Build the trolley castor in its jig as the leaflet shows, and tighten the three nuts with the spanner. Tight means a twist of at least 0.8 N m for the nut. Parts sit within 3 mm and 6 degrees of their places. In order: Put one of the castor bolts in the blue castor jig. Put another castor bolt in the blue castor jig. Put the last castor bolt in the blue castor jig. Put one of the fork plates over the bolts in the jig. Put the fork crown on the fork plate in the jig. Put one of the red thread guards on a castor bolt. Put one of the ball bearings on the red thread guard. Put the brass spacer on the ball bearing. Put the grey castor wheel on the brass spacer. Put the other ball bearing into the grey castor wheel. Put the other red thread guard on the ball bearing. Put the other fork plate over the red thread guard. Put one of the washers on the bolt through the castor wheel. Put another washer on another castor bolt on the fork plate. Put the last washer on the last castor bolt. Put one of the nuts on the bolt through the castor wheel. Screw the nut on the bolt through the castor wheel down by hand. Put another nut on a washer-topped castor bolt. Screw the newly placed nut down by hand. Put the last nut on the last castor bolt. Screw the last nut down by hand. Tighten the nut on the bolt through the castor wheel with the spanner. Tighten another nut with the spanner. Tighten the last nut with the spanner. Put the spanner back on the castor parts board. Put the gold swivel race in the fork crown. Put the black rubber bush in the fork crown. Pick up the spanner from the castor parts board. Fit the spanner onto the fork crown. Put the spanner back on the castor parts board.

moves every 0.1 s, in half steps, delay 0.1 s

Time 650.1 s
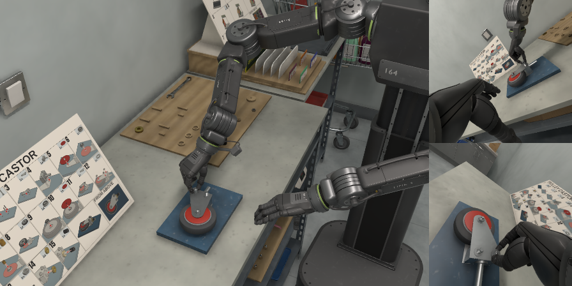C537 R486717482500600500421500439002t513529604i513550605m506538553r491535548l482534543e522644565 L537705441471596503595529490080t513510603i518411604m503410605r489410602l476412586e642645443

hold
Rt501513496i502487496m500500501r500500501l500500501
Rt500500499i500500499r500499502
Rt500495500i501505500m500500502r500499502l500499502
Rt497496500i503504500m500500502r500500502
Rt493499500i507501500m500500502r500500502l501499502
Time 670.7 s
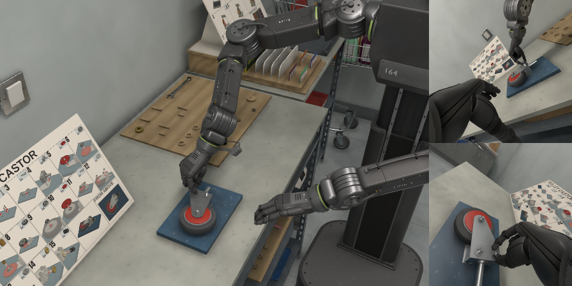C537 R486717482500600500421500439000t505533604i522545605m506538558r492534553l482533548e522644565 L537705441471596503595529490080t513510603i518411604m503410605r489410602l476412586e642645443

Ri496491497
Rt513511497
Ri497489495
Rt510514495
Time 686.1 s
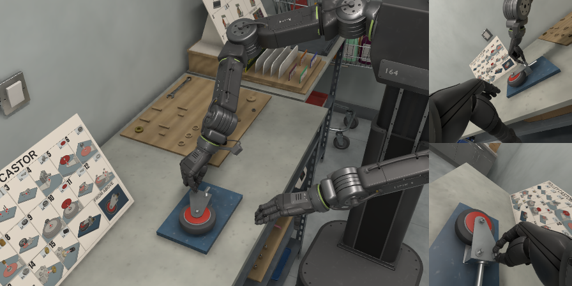C537 R486716482500600500421500438000t505534604i518543605m505537558r491535552l482534548e522644565 L537705441471596503595529490080t513510603i518411604m503410605r489410602l476412586e642645443

hold
Rt511511496i498492496
hold
Rt504509496
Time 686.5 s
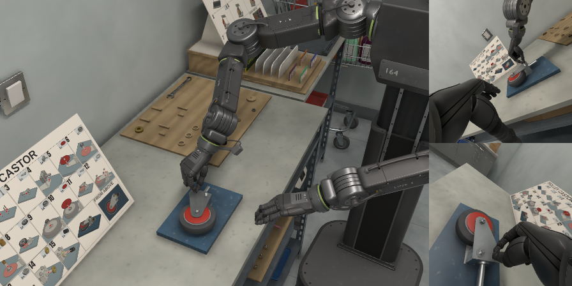C537 R486716482500600500421500438000t514535604i517543604m505537558r491535552l482534548e522644565 L537705441471596503595529490080t513510603i518411604m503410605r489410602l476412586e642645443

hold
Rt499507497i500494497
Rt497498500i501503500
Rt495490501i501510502
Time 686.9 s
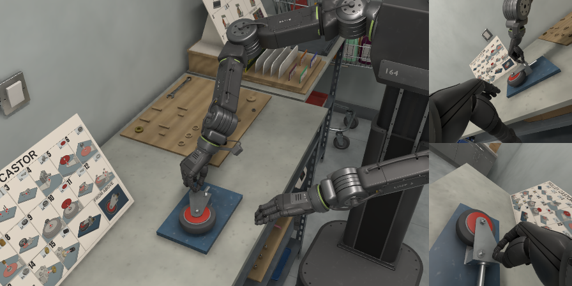C537 R486716481500600500421500438000t513535604i516543604m505537558r491535552l482534548e522644565 L537705441471596503595529490080t513510603i518411604m503410605r489410602l476412586e642645443

Ri501510502
Rt497492500i499508501
Rt501497500i498503500
Ri497502500
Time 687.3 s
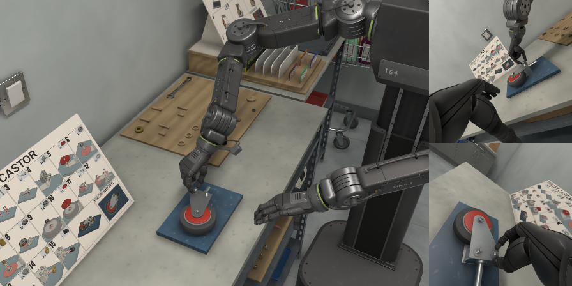C537 R486716483500600500421500439007t509526604i517553605m505537558r491535552l482534548e522644565 L537705441471596503595529489080t513510603i518411604m503410605r489410602l476412586e642645443

Rt499500500i501500500
Rt501500500i499500500m500500502r500500501
Rt502500500i498500500m500499504r500500502l500499502
hold
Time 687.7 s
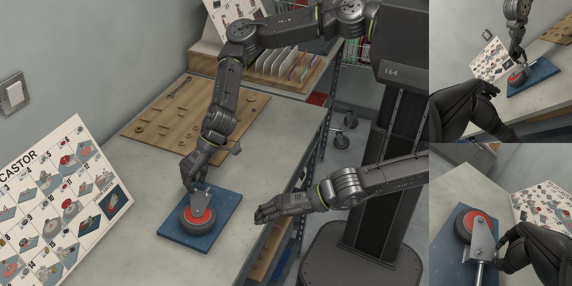C537 R486716482500600500421500439008t510525604i515554605m505537559r491535552l482534548e522644565 L537705441471596503595529490080t513510603i518411604m503410605r489410602l476412586e642645443

R503492503t502498500i499502500m500500502r500500502l500499502
R503474503500498500500t501498500m500500501
R510462515500492500500r500499501
R523468547500484500500
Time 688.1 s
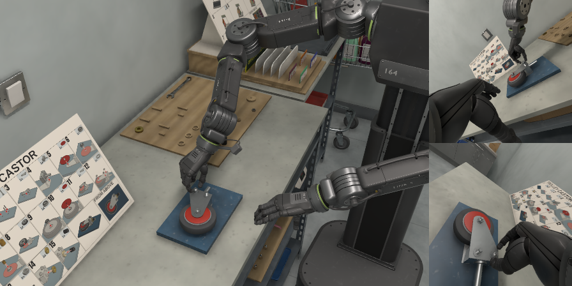C537 R486715482500600500421500438010t513523604i513555605m505537562r491534555l482533550e522643566 L537705441471596503595529490080t513510603i518411604m503410605r489410602l476412586e642645443

R537484582500474500500
R547498613500468500500
R556504632500464500500
R558508644501466499500
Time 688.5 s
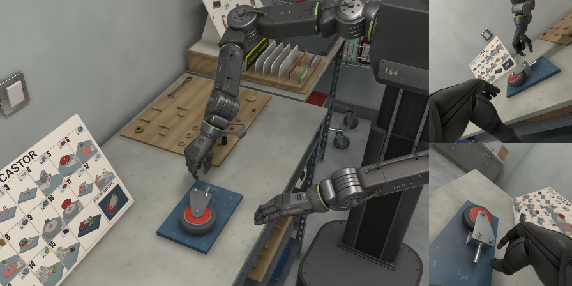C537 R491711494499600500430499428011t513523604i513556605m505536562r491534555l482533550e523637578 L537705441471596503595529490080t513510603i518411604m503410605r489410602l476412586e642645443

R560508647500470497500
R565508646500476497500
R567508646500482497500e549434577
R567510646e559446579
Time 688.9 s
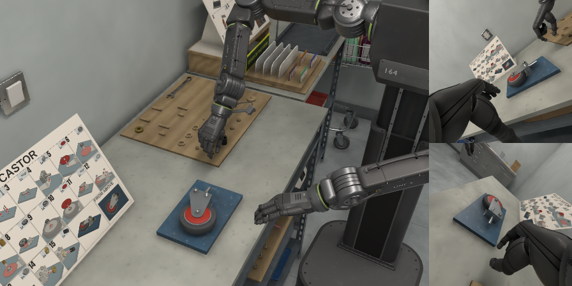C537 R500713519499600500445499417011t513523604i513556605m505536562r491534555l482533550e529624596 L537705441471596503595529489080t513510603i518411604m503410605r489410602l476412586e642645443

R566512647501498499500
R566512647501508499500
R567512646500516497500
R567510646500526497500
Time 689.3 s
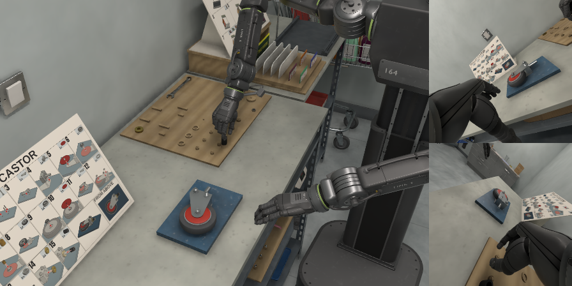C537 R510714545499600500447499415011t513523604i513556605m505536562r491534555l482533550e542616612 L537705441471596503595529489080t513510603i518411604m503410605r489410602l476412586e642645443

R569508645500534497500
R568510643501542499500
R566512642500548500500
R565514640500552500500
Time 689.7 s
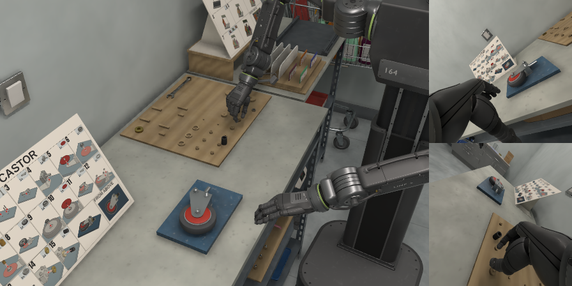C537 R521716571499600500432500427011t513523604i513556605m505536562r491534555l482533550e564615627 L537705441471596503595529489080t513510603i518411604m503410605r489410602l476412586e642646443

R560516631499554499500e629506528
R551520612500550497500e577492512
R541524592501542499500e531486502
R527532561501530499500e510498502
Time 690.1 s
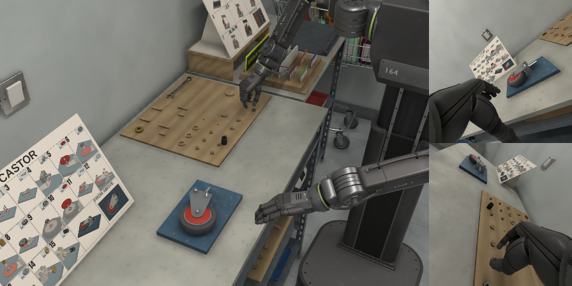C537 R531719594500600500412500452011t513523604i513556605m505536562r491534555l482533550e588617633 L538705441471596503595529490080t513510603i518411604m503410605r489410602l476412586e642646443

R517536538500520500500e504520502
R509528516e499522501
R505514506
hold
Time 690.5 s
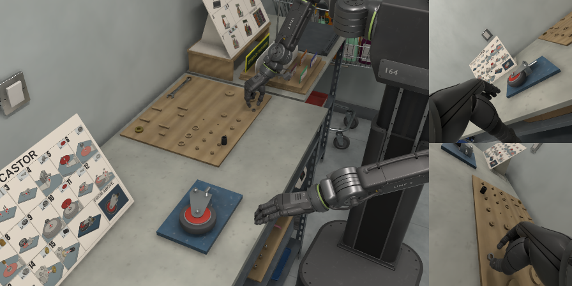C537 R535725603500600500406500466011t513523604i513556605m505536562r491534555l482533550e590618634 L537705441471596503595529490080t513510603i518411604m503410605r489410602l476412586e642646443

hold
hold
Rt500496501i499505501
Rt500486502i499516502
Rt500475501i500524501
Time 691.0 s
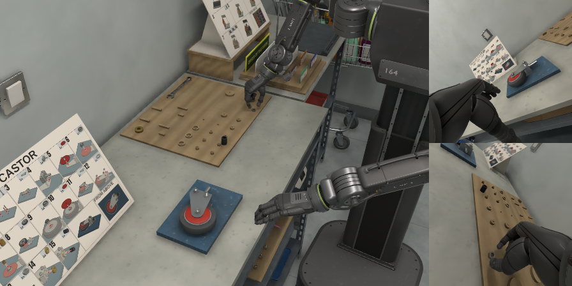C537 R535726603500600500406500466012t513522605i513557605m505536562r491534555l482533550e589619634 L537705441471596503595529490080t513510603i518411604m503410605r489410602l476412586e642646443

Rt500473498i500526497
Rt500480497
hold
hold
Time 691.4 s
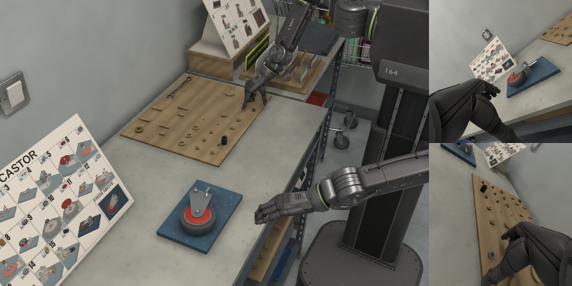C537 R535725603500600500406500466054t513494604i512584605m505536562r491534555l482533550e589619634 L537705441471596503595529490080t513510603i518411604m503410605r489410602l476412586e642646443

hold
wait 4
R501500501t500508501i500498500
R501502501t500511499i500493496
R501504501t500513493i500490490
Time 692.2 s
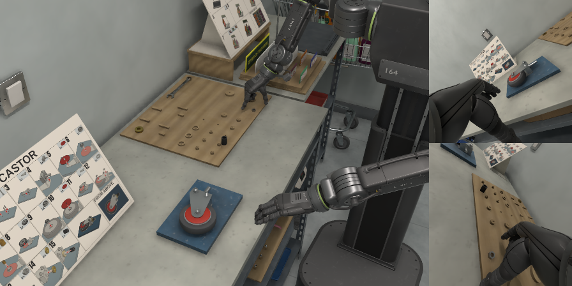C537 R535726603500600500406500466053t513494604i512582606m505536562r491534555l482533550e589619634 L537705441471596503595529490080t513510603i518411604m503410605r489410602l476412586e642646443

R501506501t500513487i500491488
R500506500500502500500t500510488i501491489
R501506499t500511493i501490494
R501504499t501510498i501490498
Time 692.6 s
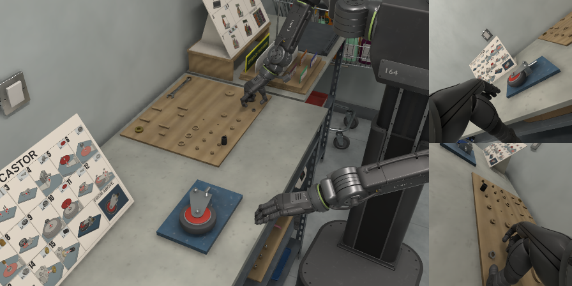C537 R535727603500600500406500466029t513510591i513568593m505536562r491534555l482533550e589620634 L537705441471596503595529490080t513510603i518411604m503410605r489410602l476412586e642646443

R501504501i501495500
R500504503t501502500i501495500e507508502
R499504501i500496500e506514500
Ri500497500
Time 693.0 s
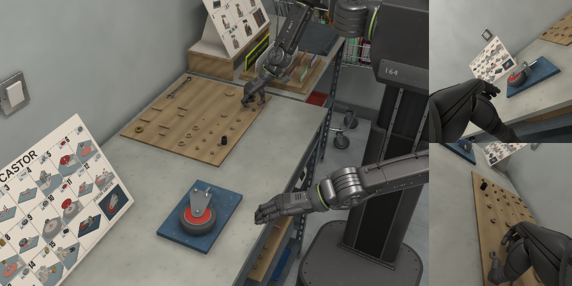C537 R534728603500600500406500467017t514518591i514559592m505536562r491534555l482533550e589621634 L537705441471596503595529490080t513510603i518411604m503410605r489410602l476412586e642646443

Rt500503500
Rt499501499i500498499
Rt500505499i501494498m500500498r500500499l500500499
Rt500501500i500499500m499500500r500500501l501500500
Rt500504499i500498499m500500499r500500499l500500499
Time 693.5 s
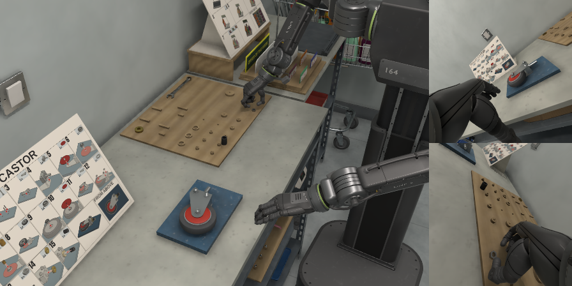C537 R534728603500600500406500467013t514520590i515555591m505536562r491534555l482533550e589622634 L537705441471596503595529490080t513510603i518411604m503410605r489410602l476412586e642646443

Rt500500501i499503501m500500501r500500501l500500501
hold
Re499498499 Le500500497
R503496500i500501500 L503496500
Rl500500499e497496500 Le501502492
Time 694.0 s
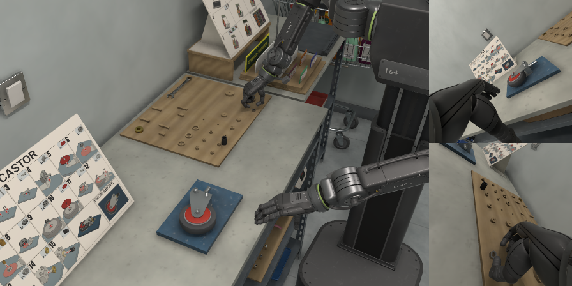C537 R534728603500600500406500467012t514521591i514557592m505536562r491534556l482533551e589622634 L537705441471596503595529490080t513510603i518411604m503410605r489410602l476412586e642646443

Re496496498 Le504504489
Re495496497 Le504508486
Re495494494 Le505510488
Re493494493 Le504510489
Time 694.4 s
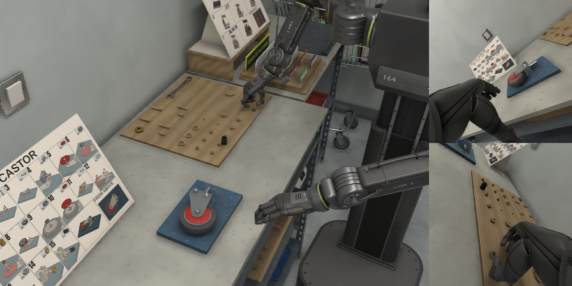C537 R534728603500600500406500467013t514521591i514557591m505536562r491534556l482533550e589621634 L537705441471596503595529490080t513510603i518411604m503410605r489410602l476412586e642646441

Re492494491 Le503510492
R504500502e492496491 L503498503e502510493
Re492496491 L504500502e503510495
R501502501e493498493 Le502510496
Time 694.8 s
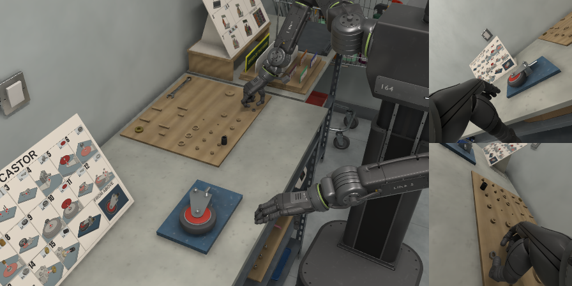C537 R534728603500600500406501467013t514521591i514557591m505536562r491534556l482533550e587620632 L537705441471596503595529490080t513510603i518411604m503410605r489410602l476412586e643648439

R501500501
hold
hold
hold
